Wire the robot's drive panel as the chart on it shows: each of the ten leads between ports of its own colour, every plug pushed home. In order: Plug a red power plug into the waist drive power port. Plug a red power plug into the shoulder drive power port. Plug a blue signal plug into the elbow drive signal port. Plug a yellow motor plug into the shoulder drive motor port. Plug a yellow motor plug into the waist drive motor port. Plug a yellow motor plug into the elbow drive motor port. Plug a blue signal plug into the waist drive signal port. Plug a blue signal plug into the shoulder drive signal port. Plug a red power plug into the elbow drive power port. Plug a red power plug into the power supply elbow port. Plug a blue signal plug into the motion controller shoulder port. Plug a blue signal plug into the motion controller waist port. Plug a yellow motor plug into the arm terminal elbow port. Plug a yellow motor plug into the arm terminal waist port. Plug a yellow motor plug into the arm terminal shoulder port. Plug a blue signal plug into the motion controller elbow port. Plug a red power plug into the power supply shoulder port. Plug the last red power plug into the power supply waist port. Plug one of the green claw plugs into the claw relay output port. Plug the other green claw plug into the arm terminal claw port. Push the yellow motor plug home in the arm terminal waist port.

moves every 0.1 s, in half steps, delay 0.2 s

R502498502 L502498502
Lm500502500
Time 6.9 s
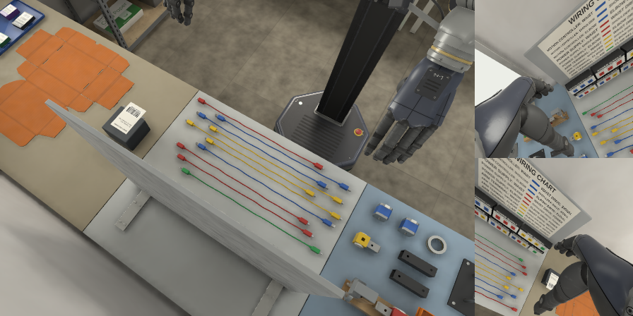C567 R475619393500600500447500415096t515488623i521606624m504606625r487607622l472604602e479631459 L562624319500600500553500585096t515512623i521394624m504394625r487393622l472396602e639619342

Li498500500m500519499r500511501l500502501
Li496500500m500544485r500542494l502524507
Li495500500m501555462r502563467l506554496
Lm502541456r503551448l507561468
Li498500500m502517469r502523457l505538455
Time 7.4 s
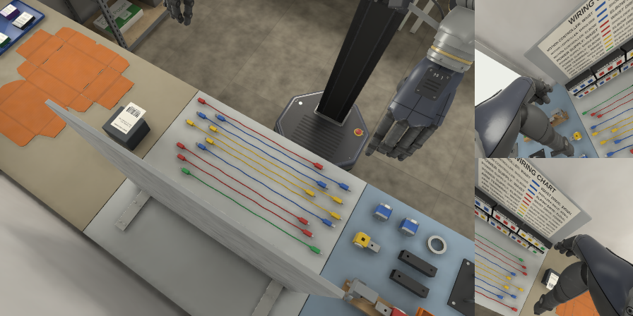C567 R475619393500600500447500415096t515488623i521606624m504606625r487607622l472604602e479631459 L562624319500600500553500585080t515512623i517394624m504439609r488438613l474424609e639619342

Lm501504488l501510466
Lm500501494l500499484
Lm500500496r500500498
Rm500498500 Lr500499496l501500496
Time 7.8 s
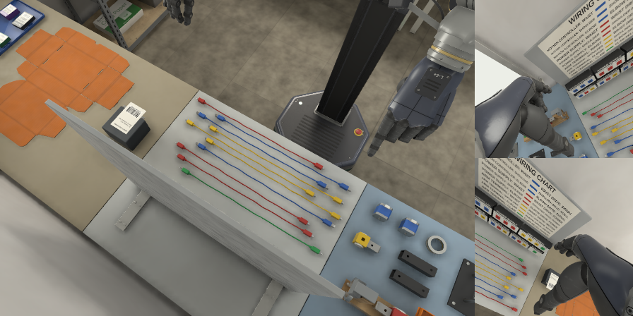C567 R475619393500600500447500415096t515488623i521606624m504606625r487607622l472604602e479631459 L562624319500600500553500585072t515512623i515395624m506457578r490461570l478461563e639619342

Ri498500500m500481499r500489501l500498501
Ri496500500m500456485r500458494l502476507 Lm500500499r500500498
Ri495500500m502445462r502437467l506446496 Lr500500499
Rm502459456r503450448l507439468
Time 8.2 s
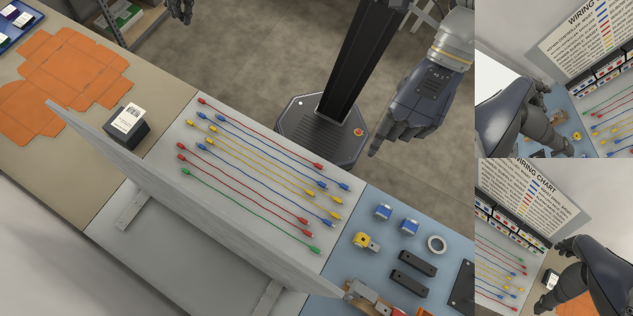C567 R475619393500600500447500415086t515488623i518605624m504572617r487577620l473589608e479631459 L562624319500600500553500585072t515512623i515394624m506456574r490460567l479461559e639619342

Ri498500500m502483469r502477457l505462455
Rl501489465
Rm500499494l500500486
Rt500501500i500499500m500500496r500501495l500501494 Lt500499500i500501500
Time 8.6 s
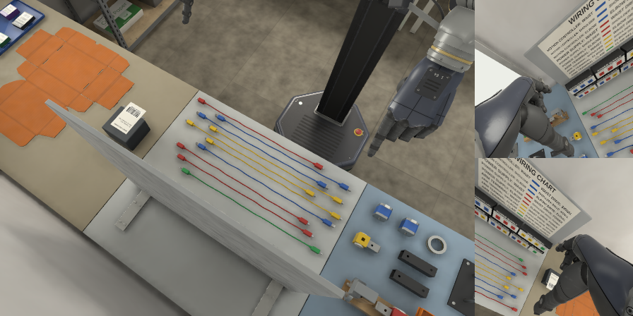C567 R475619393500600500447500415072t515488623i516605624m506544579r490539571l479538566e479631459 L562624319500600500553500585072t515512623i515394624m506456574r490460566l479461559e639619342

R503520514495496495500t500509501i500491501e495524525 L523514502503502506500t500491502i500509502
R500556533487490484500t500513501i500489501e489556573 L556534504506506513500t500488501i500512501
R499582547479486475500t500515501i500485501e496584611 L582550505508510521500t500485501i500515501
R502594555476484472500t500513500i500486500e512598618 L594558505510512523500t500489500i500512500
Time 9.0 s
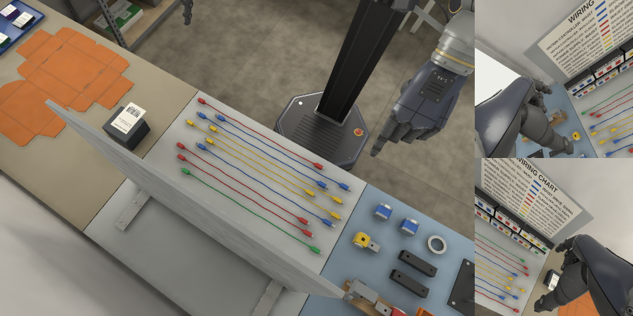C567 R475625396506600496450499413059t515496624i516597625m506544575r490540566l478539560e478637466 L567628319496600503555500583060t515505625i515403625m506456574r490460566l479461559e646625340

R502598557476484470500t500513500i500487500e528616596 L598562504513512524500t500489500i500512500
R500600555474482468500t500514500i500488500e545634565 L598562504513512524500t500488500i500512500
R497604551474482470500t500513500i500488500e559638542 L598566502513512524500t500488500i500512500
R497602551476484470500t500510500i500488500e568622528 L596564501513512524500t500490500i500512500
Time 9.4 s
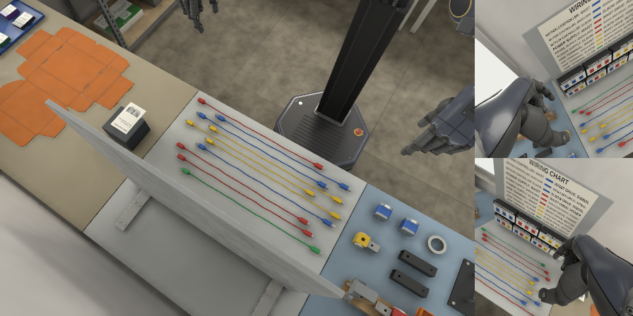C567 R476647407529593480460493408034t515513624i516580625m506544575r490540566l478539560e483663487 L588641321478597512562505578037t515490625i515419625m506456574r490460566l479461559e669650345

R499594549479484473500t500509500i500490500e566598518 L596564503512512522500t500491500i500511500
R500578543481486477500t500508500i500496500 L598564504512512522500t500491500i500505500
R499550529489492486500t500503500i499496500 L596562504513512524500t500498500
R500520512497496494500i499500500 L594562503511512524500t501488497i502515496m500500499r500500498l500500499
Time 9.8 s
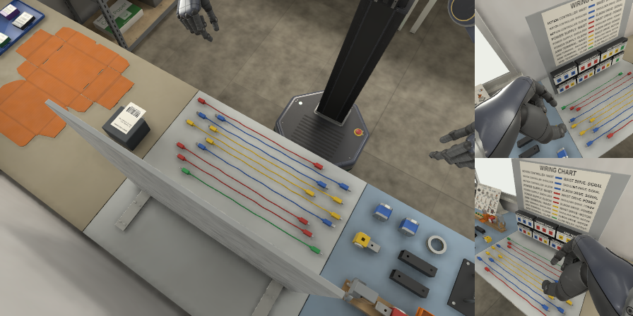C567 R476667417551580469469484406016t515525624i516568625m506544575r490540566l478539560e498686492 L608656321462590523567510573018t515477625i516432626m506456574r490460566l479461559e681674361

Rt501511497i501487497m500500498r500500498l501500498 L586558502510510521500t500496500i500502500m500500501r500500499l500500501
Rt500501500i500498500m500500499r500500499l501500500 L574550503509510517500t501485496i501513496m500500499r500500499l500500499
Rt501511497i502489497m500500498r500500499l500500499 L549532501506508511500t502473489i503523489m500500497r500500497l500500498
Rt499496501i499506501m500500501r500500501l500500501 L519512503t499503501i499495501m500500501r500500501l500500501
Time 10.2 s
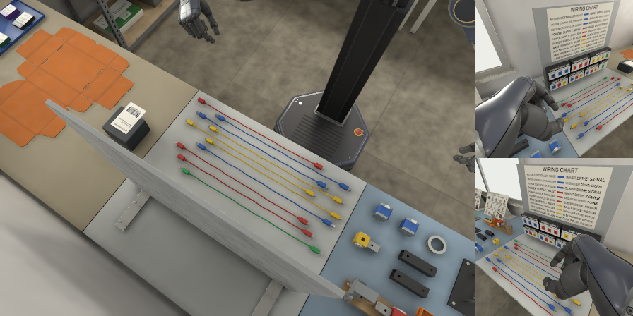C567 R476670418553579469470483406005t516532623i516560624m506544573r490540565l479539559e500687492 L627668322449580533571517569006t516469623i516439624m506456574r490460565l479461559e682688374

Ri499505501 Lm500500502
Lt499513504m500500502r500500502
R500500502
hold
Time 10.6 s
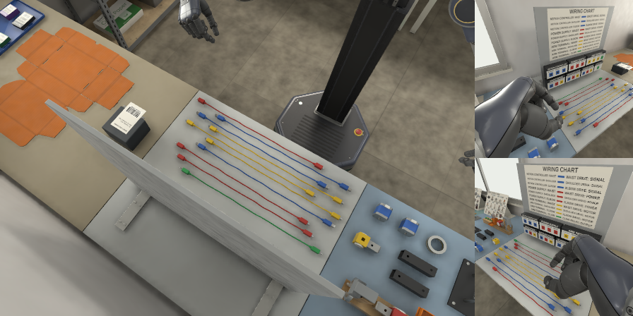C567 R476670418553579469470483406011t515528624i515565625m506544574r490540566l479539560e500687492 L629670322448578534571517568010t515471624i516435625m506456574r490460566l478461560e682689375

L502500502
R503498504 L502498502
L502498502
hold
hold
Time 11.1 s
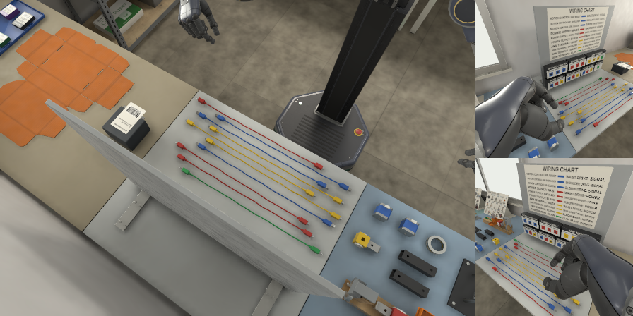C567 R476670418553579469470483406012t515528624i515565625m506544574r490540566l479539560e500687492 L629670322448579534571517568012t515472624i516435625m506456574r490460566l478461560e682689375

B501499500
B507496500
B518490500
B530484500
B539478500
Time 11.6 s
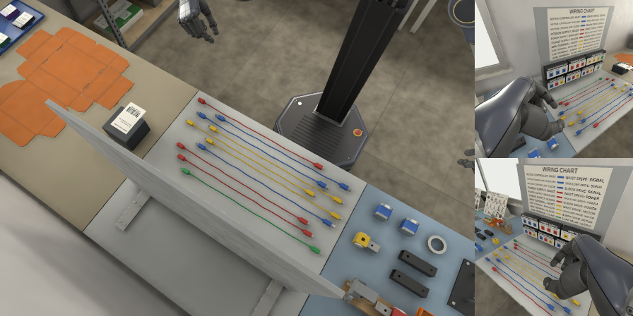C567 R472669416553579469470483406012t515528624i515565625m506544574r490540566l479539560e496687490 L625669320448578534571518568012t515472624i516435625m506456574r490460566l478461560e679689373

B546474500
B551471500
B552471500
B550472500
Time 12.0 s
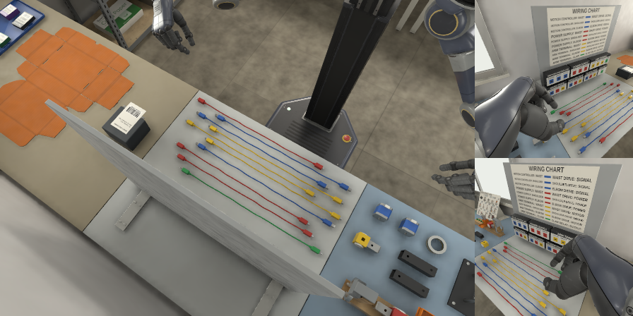C567 R452670405553579469470483406012t515528624i515565625m506544574r490540566l479539560e476687479 L605670309448579534571517568012t515472624i516435625m506456574r490460566l478461560e659689362

B545474500
L507498505 B538478500
B529484500
B518490500
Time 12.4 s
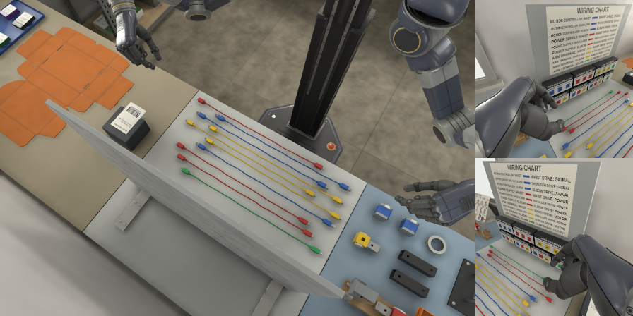C567 R429670393553579469470483406012t515528624i515565625m506544574r490540566l479539560e456687469 L583670297449579534571517568012t515472624i516435625m506456574r490460566l478461560e638689352

hold
hold
hold
hold
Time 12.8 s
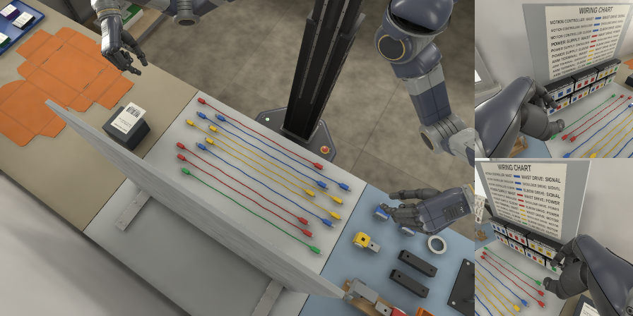C567 R427670392553579469470483406012t515528624i515565625m506544574r490540566l479539560e451687466 L580669296449579534571517568012t515472624i516435625m506456574r490460566l478461560e634689349

hold
hold
hold
hold
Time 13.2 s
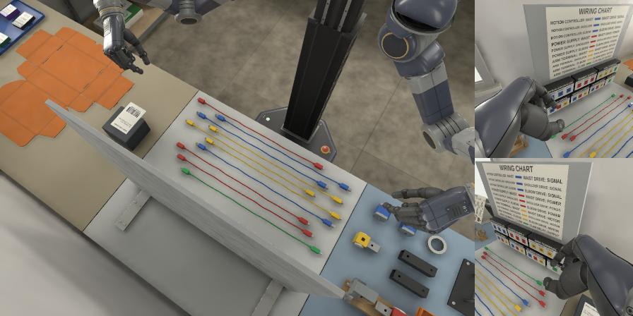C567 R427670392553579469470483406012t515528624i515565625m506544574r490540566l479539560e451687466 L580670296449579534571517568012t515472624i516435625m506456574r490460566l478461560e634689349

hold
hold
hold
R500510500e500510498 L500510500e500510498
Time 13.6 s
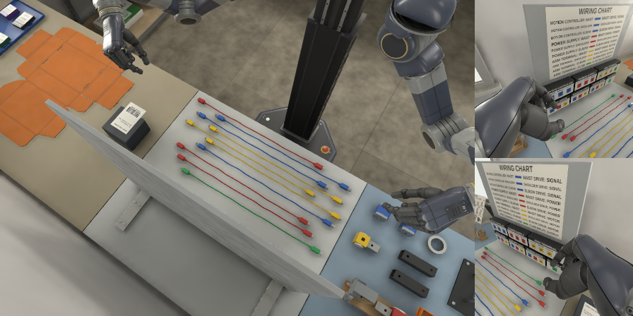C567 R427669392553579469470483406012t515528624i515565625m506544574r490540566l479539560e451687466 L581669296448579534571517568012t515472624i516435625m506456574r490460566l478461560e634689349

R500524502e500524498 L500524502e500524498
R500538502e500536500 L500538502e500538500
R502548502e502544500 L500546502e498544502
R502548502e504546499 L502548502e496546503
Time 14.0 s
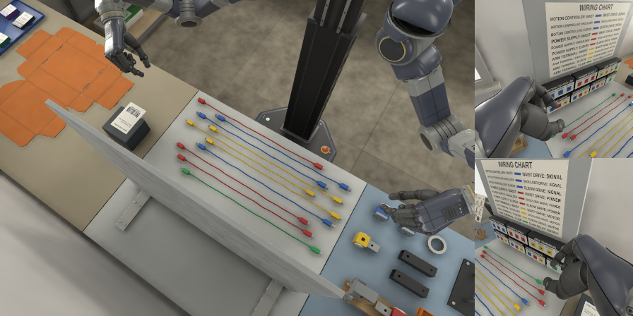C567 R427676392553579469470483406012t515528624i515565625m506544574r490540566l479539560e451692466 L580676296449579534571517568012t515472624i516435625m506456574r490460566l478461560e634694349

R500544502e502542498 L502544502e498542502
R500538502e500538498 L500538502e500538500
R502536502e498538500 L500536502e500538498
R502536502e498538500 L500538502e500540498
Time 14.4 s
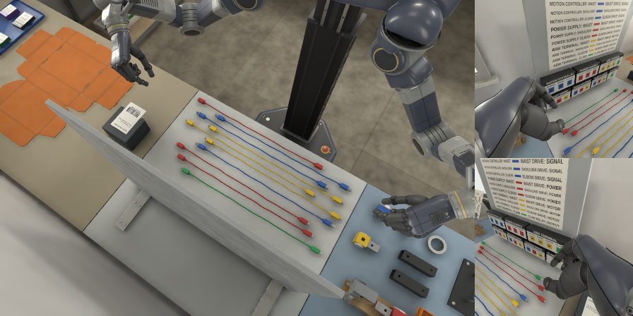C567 R427685392553579469470483406012t515528624i515565625m506544574r490540566l479539560e452702466 L580685296448579534571517568012t515472624i516435625m506456574r490460566l478461560e633703350

R500538502e498540500 L502538502e500540498
R500532502e496536499 L502530502e503536495
R502518502e494524499 L500516502e503522493
L500504502
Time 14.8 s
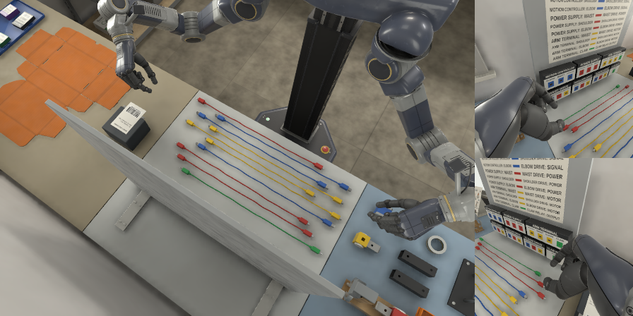C567 R427693392553579469470483406012t515528624i515565625m506544574r490540566l479539560e451711466 L581693296448579534571517568012t515472624i516435625m506456574r490460566l478461560e633712349

hold
hold
R500500502
hold
